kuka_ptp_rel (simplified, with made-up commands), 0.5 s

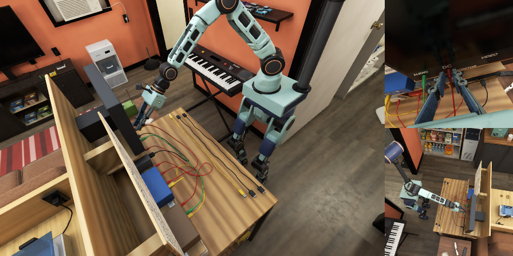R joints 44 36 32 99 -12 3 -12, 713 -179 281, 75 -2 -66, -2 -100 0, 23. Torso joints 429. Base. Camera 800 487 889, -32 -58 -74, -80 59 -11

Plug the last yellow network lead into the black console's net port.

PTP_REL {A1 -2.58, A2 -12.98, A3 -7.18, A4 12.91, A5 5.36, A6 -4.24, A7 5.77}
